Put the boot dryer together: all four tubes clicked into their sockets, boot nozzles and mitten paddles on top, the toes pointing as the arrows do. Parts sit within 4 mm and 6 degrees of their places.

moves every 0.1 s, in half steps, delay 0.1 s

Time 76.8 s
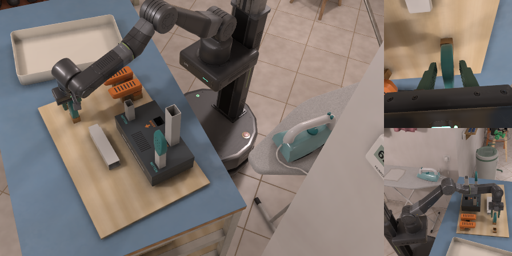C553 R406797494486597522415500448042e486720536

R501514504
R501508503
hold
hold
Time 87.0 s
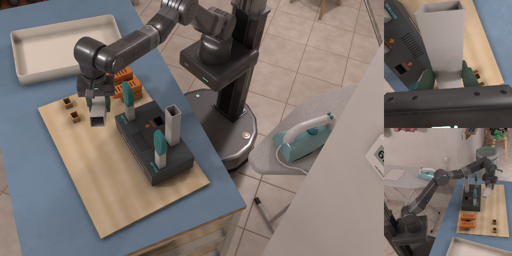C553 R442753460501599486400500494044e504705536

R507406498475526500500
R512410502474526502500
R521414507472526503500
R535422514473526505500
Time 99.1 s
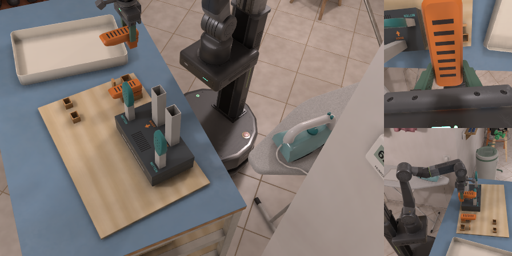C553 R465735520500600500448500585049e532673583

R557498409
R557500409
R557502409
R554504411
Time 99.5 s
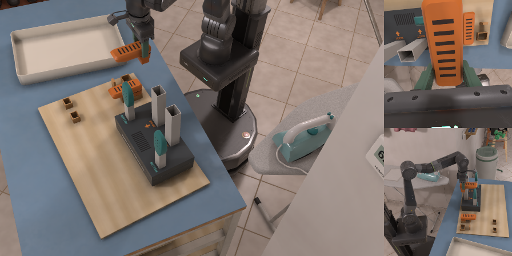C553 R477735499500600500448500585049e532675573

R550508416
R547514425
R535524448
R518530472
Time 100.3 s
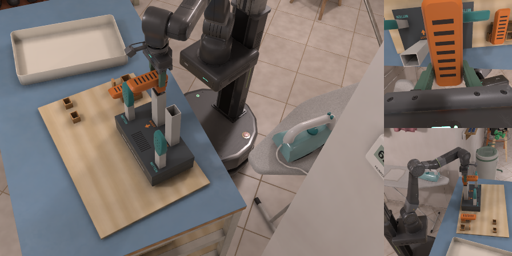C553 R488742481500600500448500585049e533679562

hold
R501498504
R500498506
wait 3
R499504502
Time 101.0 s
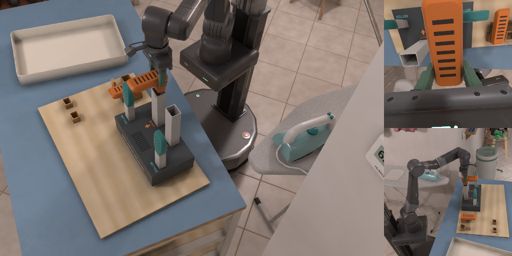C553 R488742481500600500448500585049e533679562

R497512503499498502500
R497512503
R499510502
R501512503
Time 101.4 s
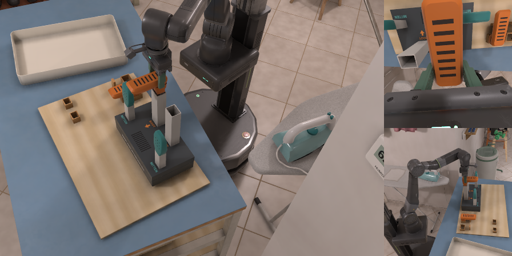C553 R487744481499600499447500585049e533679562

R501516503
R501520504
R501520504
R501516503
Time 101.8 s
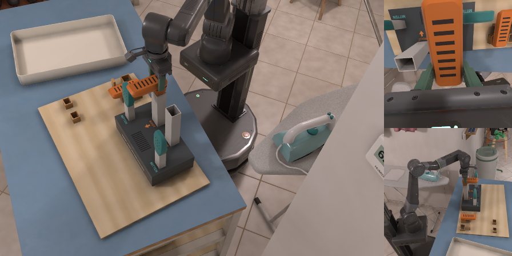C553 R487748481500600499447500585049e533679562

R499510502
hold
hold
R501502503500500500515
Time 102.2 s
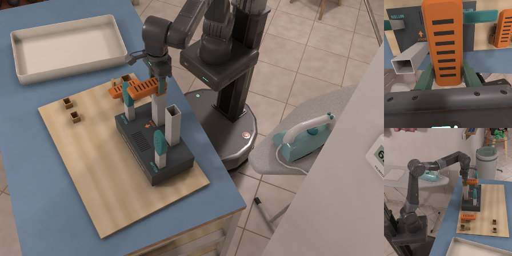C553 R487750481500600499447501585049e533679562

hold
hold
hold
hold
hold
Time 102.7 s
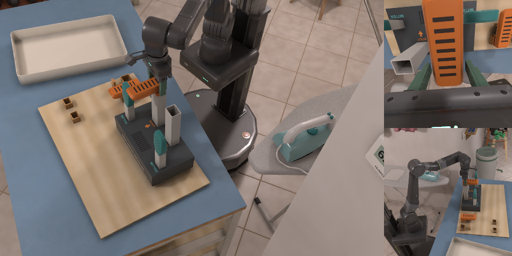C553 R487751481500600499447500585064e532679561

R499482504
R498454506
R490442522
R474454552
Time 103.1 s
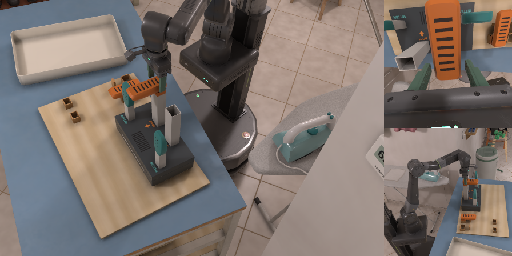C553 R486743483500600499447501585064e533678563

R457474576
R449492586
R450504589
R451510587
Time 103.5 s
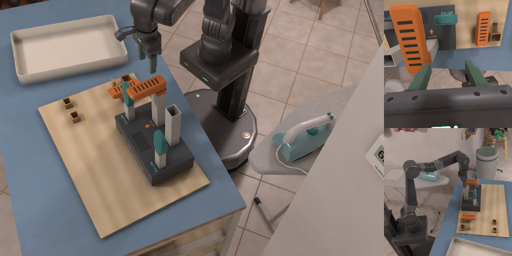C553 R476740500500600499447501585064e532675574

R452520585
R455532582502502501500
R460548573
R467564560
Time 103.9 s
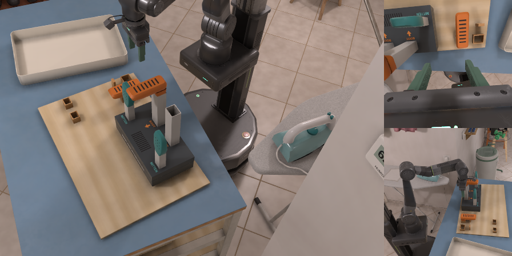C553 R465750520500600499448501585064e531673581

R476580547
R483590530
R490594518
R494596511
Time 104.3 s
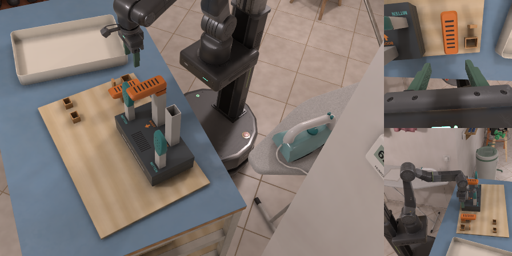C553 R461767525500600500448500585064e528674580

R497594509
R497588508
R500576506
R501560504
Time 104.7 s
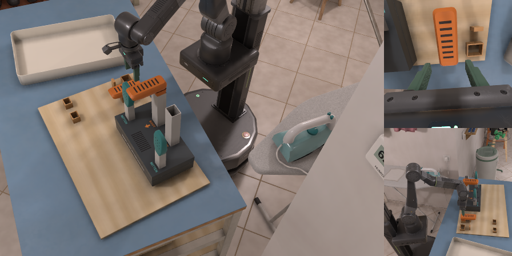C553 R460789527500600500448500585064e522677574

R501538503
R502516501
hold
hold
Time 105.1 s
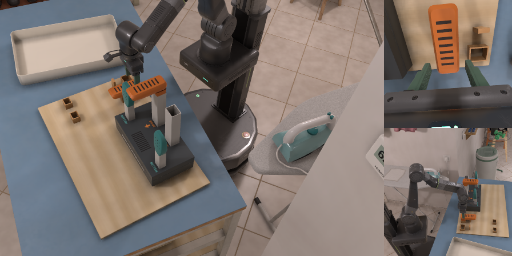C553 R461792527500600500448500585064e520678571

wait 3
R501500498
hold
hold
R501498503
hold
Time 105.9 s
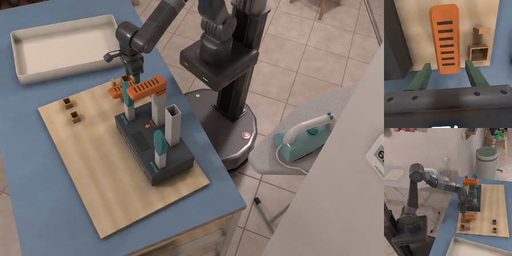C553 R460792527500600500448500585064e520678571

R501500503
R501510503
R503522503501502498500
R503532503
R501534503500500500500
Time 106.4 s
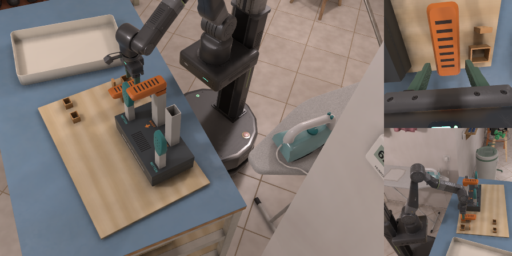C553 R461798527501600500448500586064e518680569

R500530500
R502524501
R502516501
R501508503
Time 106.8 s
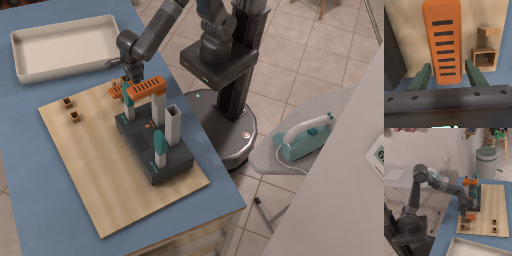C553 R461803527500600500448500586064e516681566

hold
R502500501
R502500501500500500460
R502498501500500500460
R501498503500500500460
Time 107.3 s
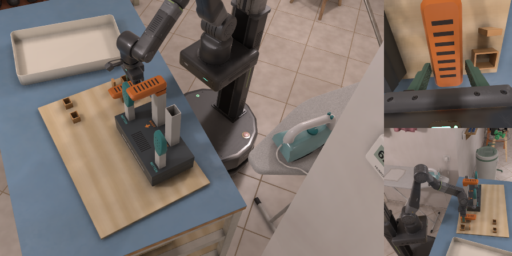C553 R461803527501600500448500586064e515681566

hold
R501498503500500500460
R502498501500500500490
R500494500500500500490
R500466500500500500490
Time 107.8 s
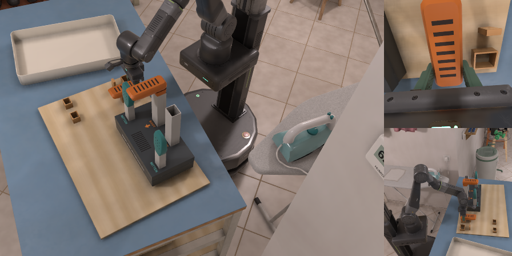C553 R461803527501600500448500586049e516681566

R504434499499498502500
R518410496495490502500
R532402488490480503500
R542402483489478502500
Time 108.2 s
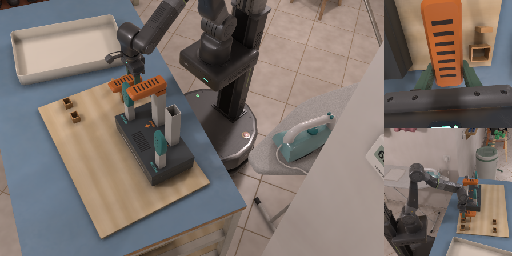C553 R463788526499600498444502583049e525676576

R548406478489478502500
R552408478491480501500
R555408476492484499500
R555410476494486500500
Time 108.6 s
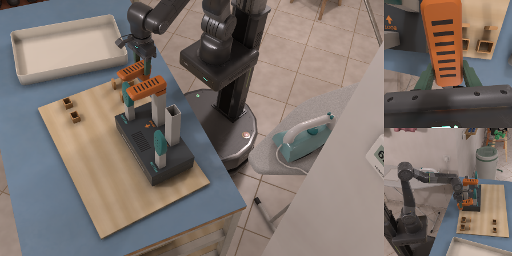C553 R474767521499599490431506572049e537671587

R555412475494490500500
R558416467496492501500
R561424458
R564440444
